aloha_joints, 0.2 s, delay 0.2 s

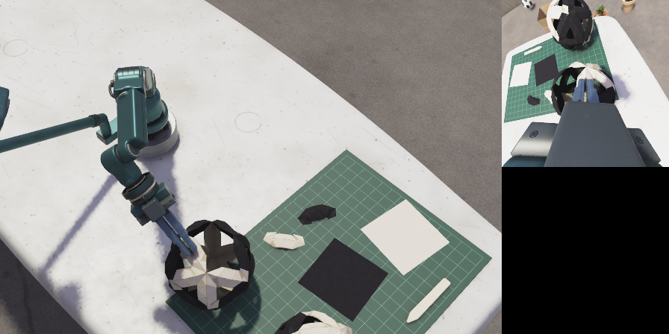R joints 39 38 54 35 59 -24, 414 -232 922, 70 6 -71, -28 -89 -36, 4. Camera 917 -587 2027, -40 43 -81, 73 68 0
[0.681, 0.655, 0.936, 0.610, 1.024, -0.417, 0.05]

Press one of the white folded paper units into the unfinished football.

[0.680, 0.652, 0.956, 0.615, 1.009, -0.428, 0.09]
